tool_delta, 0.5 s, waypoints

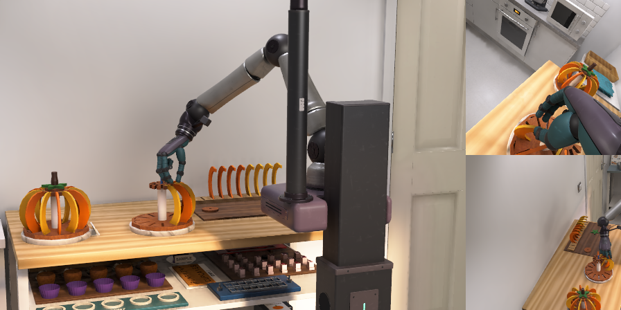R -181 464 2320, 10 98 -14, -86 1 -50, 13, tips 15 33 124, 24 61 125, 7 61 125, -10 40 66, -22 39 60. Base. Camera 637, 0 17 99, 100 0 0

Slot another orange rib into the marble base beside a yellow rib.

R459440470487501573501t500500500i500500500m500500500r500500500l500500500 B500500500
